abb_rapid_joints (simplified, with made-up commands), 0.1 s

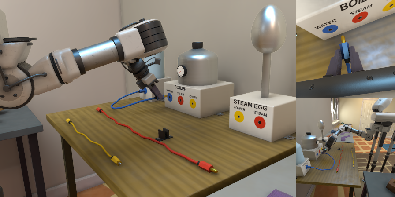R joints 9 105 -101 98 -111 77 93, 773 333 78, 56 1 -83, 2 -100 1, 18. Torso joints 637. Base. Camera 301 -708 345, 36 90 -24, 92 -38 -5
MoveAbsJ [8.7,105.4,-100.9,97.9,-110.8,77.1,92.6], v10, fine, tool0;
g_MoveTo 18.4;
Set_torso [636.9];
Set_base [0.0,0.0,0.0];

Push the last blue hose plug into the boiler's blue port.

MoveAbsJ [8.2,103.5,-101.7,96.4,-112.4,72.1,85.5], v200, fine, tool0;
g_MoveTo 0.0;
